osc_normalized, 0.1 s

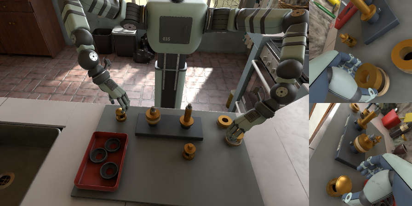R 472 -204 94, 0 0 -100, 43 90 0, 52, tips 12 7 105, 18 72 105, 3 72 105, -11 72 102. L 544 244 57, 0 -1 -100, -43 91 -1, 46, tips 13 -11 105, 18 -71 105, 4 -69 105, -11 -64 102. Base. Camera 994 -29 610, -73 -5 -69, -8 100 1

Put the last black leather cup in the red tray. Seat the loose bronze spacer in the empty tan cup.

[0.000, 0.000, 0.000, 0.000, 0.000, 0.000, -0.29, 0.000, 0.000, 0.000, 0.000, 0.000, 0.000, 0.000, 0.000, 0.000, 0.000, 0.000, 0.000, 0.000, 0.000, -0.030, 0.000, 0.000, 0.000, 0.23, 0.000, 0.000, 0.000, 0.000, 0.000, 0.000, 0.000, 0.000, 0.000, 0.000, 0.000, 0.000, 0.000, 0.000, 0.000]
